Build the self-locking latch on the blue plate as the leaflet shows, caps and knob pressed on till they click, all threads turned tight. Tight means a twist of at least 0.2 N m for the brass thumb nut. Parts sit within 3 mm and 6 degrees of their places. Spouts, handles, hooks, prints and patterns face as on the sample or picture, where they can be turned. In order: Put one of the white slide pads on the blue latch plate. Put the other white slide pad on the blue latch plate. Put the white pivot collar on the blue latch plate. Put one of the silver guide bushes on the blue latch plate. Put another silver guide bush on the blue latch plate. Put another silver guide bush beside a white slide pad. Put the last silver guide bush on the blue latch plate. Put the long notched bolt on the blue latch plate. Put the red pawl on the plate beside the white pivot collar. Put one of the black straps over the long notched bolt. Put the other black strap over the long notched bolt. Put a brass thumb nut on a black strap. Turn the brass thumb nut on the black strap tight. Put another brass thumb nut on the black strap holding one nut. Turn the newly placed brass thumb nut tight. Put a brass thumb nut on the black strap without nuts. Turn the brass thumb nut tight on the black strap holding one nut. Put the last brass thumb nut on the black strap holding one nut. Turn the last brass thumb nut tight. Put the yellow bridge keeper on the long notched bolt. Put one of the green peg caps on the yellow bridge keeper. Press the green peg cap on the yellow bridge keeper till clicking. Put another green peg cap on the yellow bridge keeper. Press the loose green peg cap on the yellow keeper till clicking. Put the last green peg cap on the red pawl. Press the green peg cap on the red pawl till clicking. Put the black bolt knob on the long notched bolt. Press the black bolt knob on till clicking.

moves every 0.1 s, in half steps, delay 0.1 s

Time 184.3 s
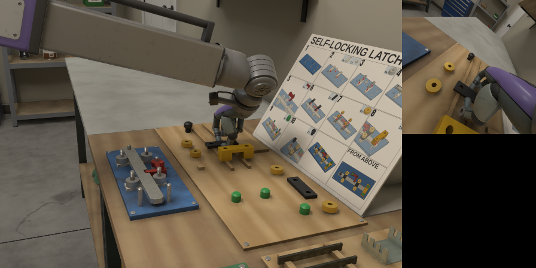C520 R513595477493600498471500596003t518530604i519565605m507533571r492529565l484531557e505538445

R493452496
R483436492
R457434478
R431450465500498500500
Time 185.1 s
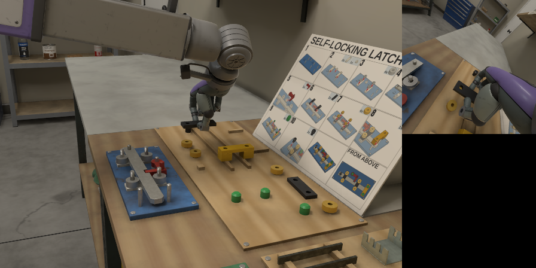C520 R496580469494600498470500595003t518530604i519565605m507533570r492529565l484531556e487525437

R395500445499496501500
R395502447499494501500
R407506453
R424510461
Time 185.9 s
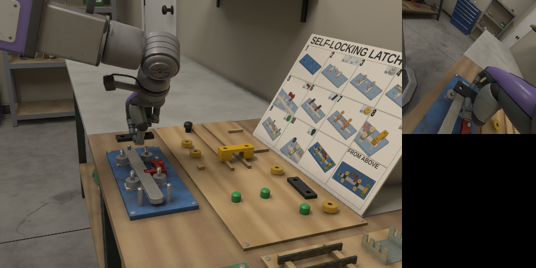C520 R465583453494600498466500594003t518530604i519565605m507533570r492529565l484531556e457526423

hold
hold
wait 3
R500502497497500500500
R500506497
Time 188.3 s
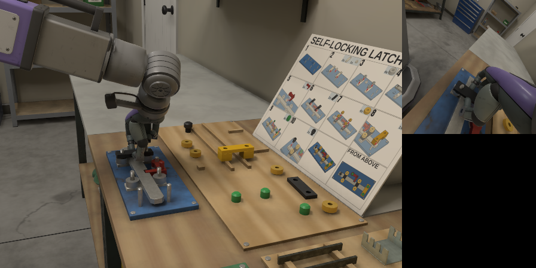C520 R465591452493600495465503594005t518529605i518566605m507533570r492528565l483531556e458533424

R501476499i500499500r501500500
R510460496500506500500t500496500i500503500m500500503r500500502l500500502
R520450491500512500500t500494501i499506500m500501508r499500505l499500505
R535454486500522500500t500495500m500502511r499502509l499501510
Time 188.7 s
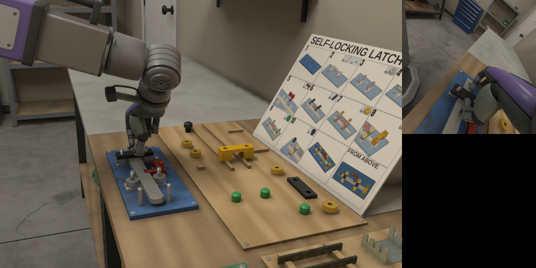C520 R466586452493600495467503594008t518527604i518567605m507533572r492528566l483531557e459527423

R550468482500530500500t499497500m500502511l500500507
R562482479500538500500m500502508r500502506l500500506
R566492477501540499500m500502506l500500505
R567498476501540499500r500501503
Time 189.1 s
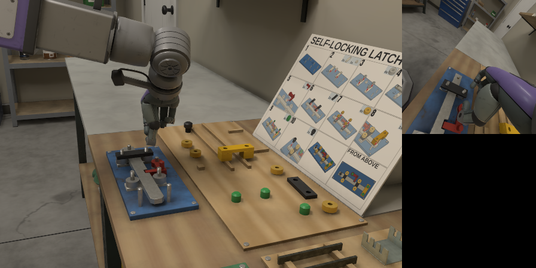C520 R475581449492600496484503599015t517523605i517572605m507535583r492530575l483531565e463524419

R569498474501540499500
R567498476499540499500l500501502
R566498477500542497500
R566500477500542497500
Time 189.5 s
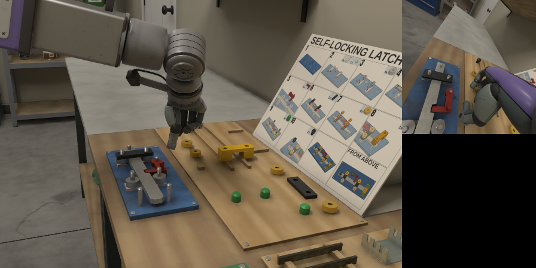C520 R488580445491600499511502599016t517523604i517573605m507536586r492531578l482531569e469524413

R566500477501540499500l500501502
R567498476501540499500
R566498477500540497500l500501501
R567498476500542497500
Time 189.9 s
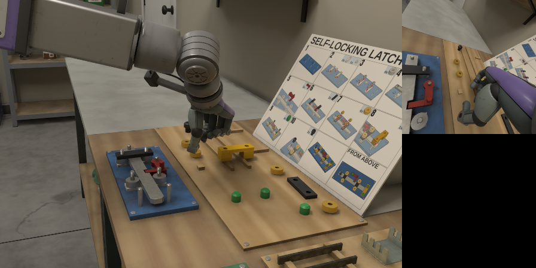C520 R503580440492600502541501591016t517523604i517573605m507536586r492531578l482532570e475524409

R567498476499542499500
R567498476499542499500
R566498477500540497500
R566498477500540497500
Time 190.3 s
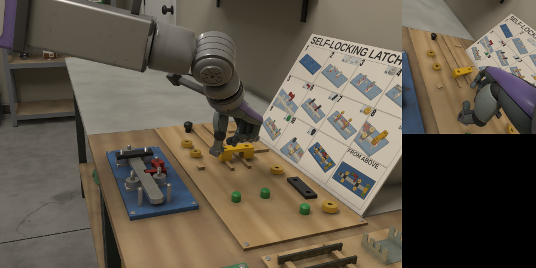C520 R517580435493600504565502576016t517523604i517573605m507536586r492531578l482532570e481525407

R566498477500540497500
R565498479499540499500
R566500477500542497500
R566500477500542497500
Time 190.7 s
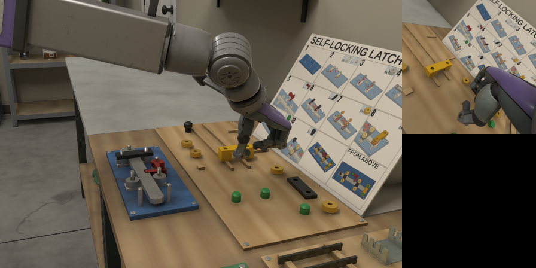C520 R528580432494600505581501559016t517523604i517573605m507536586r492531578l482532570e486525407

R565504479500540497500
R559510482499536499500
R548520485499530499500
R529524489499520499500
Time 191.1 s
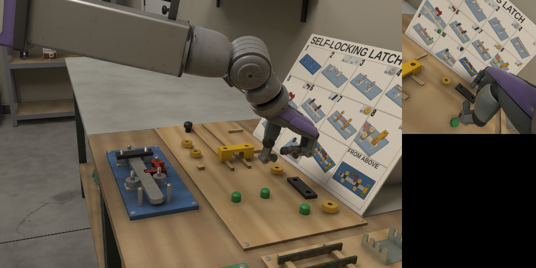C520 R542582427497600507594501533016t517523604i517573605m507536587r492531578l482532570e495527409

R514522494499510499500
R503514497
hold
hold
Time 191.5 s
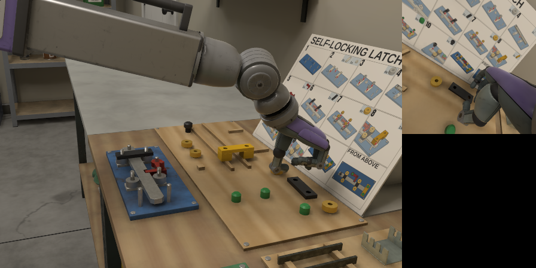C520 R546586426498600506596501527016t517523604i517573605m507536587r492531578l482532570e496530409

hold
hold
R503502503
R509510508
R517524514
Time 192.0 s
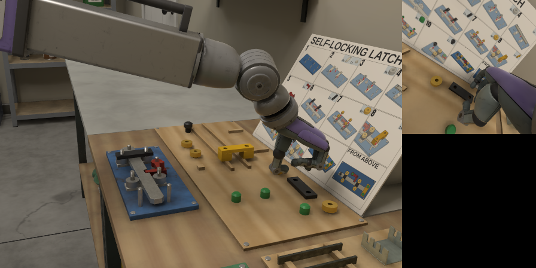C520 R546587426498600506596500527016t517523604i517573605m507536587r492531578l482532570e497531410

R522534515
R517542511
R507540504
R500530500
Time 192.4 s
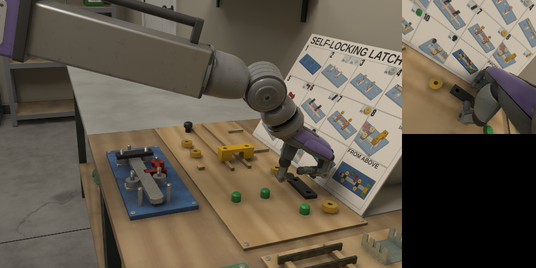C520 R550594429497600506596501527016t517523604i517573605m507536587r492531578l482532570e501538412

R499516499
R497506500
R497502500t501502499i500498500
R497502500t501505499i500495500
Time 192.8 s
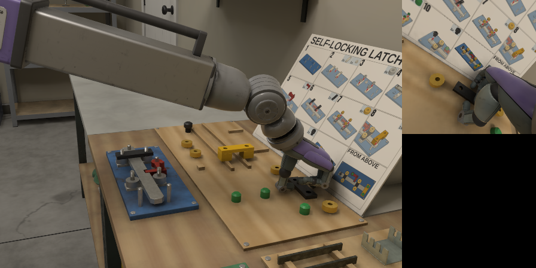C520 R550597429498600506596500527016t517523604i517572605m507536587r492531578l482532570e501540412

Rt501509500i501491500
Rt500511500i501489499
Rt500507500i501496500
Rt500498499i500500499m500500499r500499498
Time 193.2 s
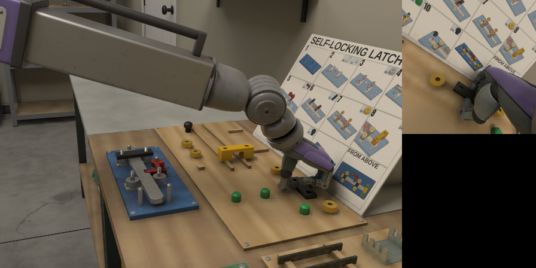C520 R550597429498600506596500527006t518530604i518566605m507536587r492531578l482532570e501540412

Rt500500498i500497498m500498496r500499496l501499497
Rt500502497i501495497l502499496
Rm500498496r500499496
Rt501506498i501494498m500498496r500499496l502499496
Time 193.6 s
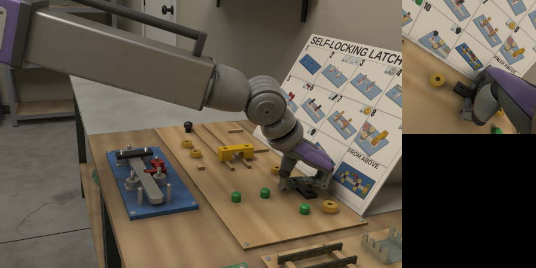C520 R550597429498600506596500527005t517530603i518565603m507535583r492531575l483531567e501540412

R499500499i501494499m500498496r500499496l501499496
Rm500499496r500499496
Rm500499496r500499496l501499496
Rm500499496r500499496
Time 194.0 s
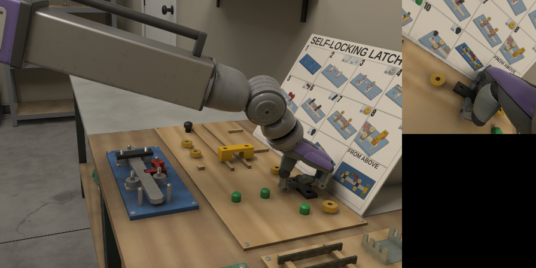C520 R550597429498600506596500527004t518530604i518565604m507533579r492529572l483530563e501540412

Rm500499496r500499496l501500497
Rm500499496r500499496
hold
Rm500500497r500500496l500501499
hold
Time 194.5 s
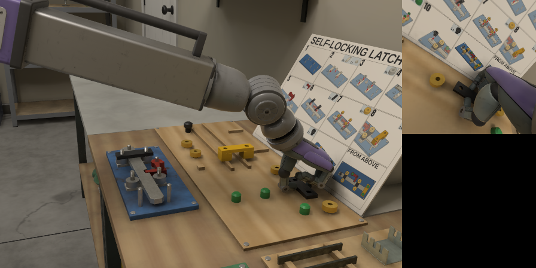C520 R550597429498600506596500527003t518530604i518565604m507531573r492528567l484530558e501540412

hold
R497498500m500501498r500500497l500500499
R497492500
R497484500
R499470499
R496448499
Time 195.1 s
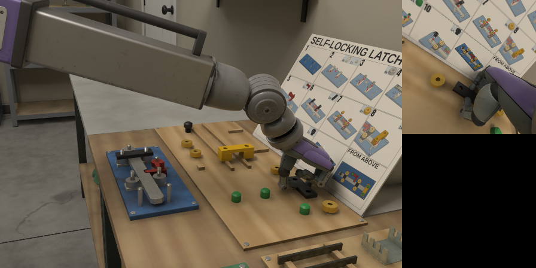C520 R550596429498600506596501527003t518530604i518565605m507533570r492528564l483531556e501538412

R490428499501496499500
R476426499501486499500
R460438498500476500500
R445462497500466500500
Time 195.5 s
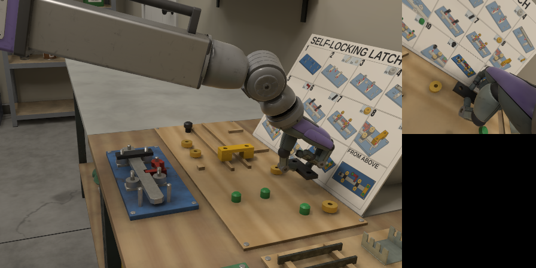C520 R547584429498600507595500532003t518530604i518565605m507533570r492528564l483531556e497527410

R438478496500462500500
R433492497500458500500
R433496497500458500500
R432498499501458501500
